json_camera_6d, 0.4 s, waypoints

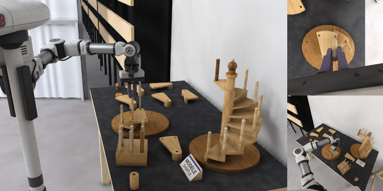R -55 -3 1468, 0 93 36, -97 9 -24, 12. Base. Camera 746, 0 -93 -36
{"arm": {"position": [-0.055, -0.003, 1.468], "rotation": [0.255, 0.352, -0.901, -0.967, 0.095, -0.236], "gripper": 0.012}, "base": [0.000, 0.000, 0.000]}

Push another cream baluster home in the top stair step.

{"arm": {"position": [-0.055, 0.021, 1.477], "rotation": [0.254, 0.359, -0.898, -0.967, 0.095, -0.236], "gripper": 0.000}, "base": [0.000, 0.000, 0.000]}
